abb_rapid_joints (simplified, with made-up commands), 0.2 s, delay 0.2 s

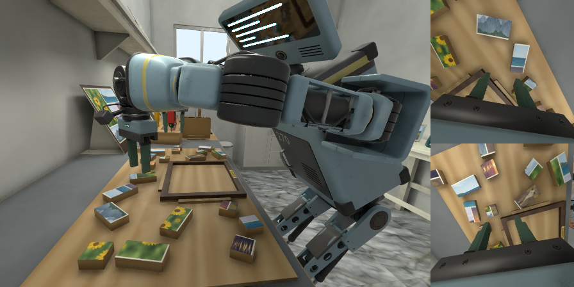R joints 151 27 -114 92 -64 81 -29, 538 -137 145, -1 0 -100, -100 6 1, 52. L joints 130 23 -93 73 97 -93 91, 610 143 100, -1 1 -100, 66 -75 -1, 52. Torso joints 337. Base. Camera 488 651 291, -15 -96 -25, -99 14 4
T_ROB_R: MoveAbsJ [151.2,27.1,-113.8,91.9,-63.7,80.7,-29.2], v10, fine, tool0;
T_ROB_R: g_MoveTo 52.0;
T_ROB_L: MoveAbsJ [130.1,23.3,-93.2,72.9,97.4,-93.1,90.6], v10, fine, tool0;
T_ROB_L: g_MoveTo 51.8;
Set_torso [337.0];
Set_base [0.0,0.0,0.0];

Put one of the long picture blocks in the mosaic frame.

T_ROB_R: MoveAbsJ [148.1,27.3,-122.3,81.5,-63.6,75.7,3.1], v300, fine, tool0;
T_ROB_L: MoveAbsJ [125.6,15.8,-93.3,57.8,94.6,-90.3,90.6], v400, fine, tool0;
